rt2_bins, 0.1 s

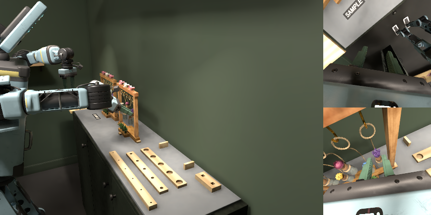R 573 -62 165, 81 -18 -56, -24 -97 -3, 26. L 348 362 236, -1 -1 -100, -76 -65 2, 51. Base. Camera 107 -1226 602, 47 83 -31, 87 -49 1

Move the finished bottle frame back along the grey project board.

0 119 126 131 128 128 128 140 128 128 128 128 128 128 138 128 128 128
